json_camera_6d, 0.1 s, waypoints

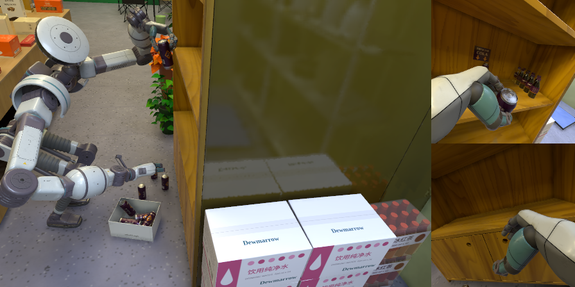R -358 144 1668, 7 9 99, 99 -13 -5, 73, tips 21 11 153, 29 105 155, 5 105 154. L -261 -490 1489, 21 94 -26, -98 21 -2, 50, tips 22 -23 153, 31 -93 155, 6 -93 154. Base. Camera 1657, 7 -82 -56
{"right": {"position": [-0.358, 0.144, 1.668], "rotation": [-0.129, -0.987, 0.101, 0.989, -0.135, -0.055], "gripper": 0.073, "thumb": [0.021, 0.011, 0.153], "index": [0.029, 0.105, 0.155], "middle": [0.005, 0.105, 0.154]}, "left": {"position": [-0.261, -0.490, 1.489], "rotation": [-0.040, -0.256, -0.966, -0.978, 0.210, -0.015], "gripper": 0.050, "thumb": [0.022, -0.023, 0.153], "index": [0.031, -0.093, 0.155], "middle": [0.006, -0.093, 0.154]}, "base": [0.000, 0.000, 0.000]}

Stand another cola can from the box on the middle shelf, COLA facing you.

{"right": {"position": [-0.363, 0.181, 1.708], "rotation": [-0.090, -0.974, 0.210, 0.973, -0.131, -0.191], "gripper": 0.073, "thumb": [0.021, 0.011, 0.153], "index": [0.029, 0.105, 0.155], "middle": [0.006, 0.104, 0.154]}, "left": {"position": [-0.212, -0.514, 1.487], "rotation": [0.108, -0.236, -0.966, -0.945, 0.278, -0.174], "gripper": 0.035, "thumb": [0.025, -0.054, 0.145], "index": [0.030, -0.071, 0.150], "middle": [0.007, -0.082, 0.151]}, "base": [0.000, 0.000, 0.000]}
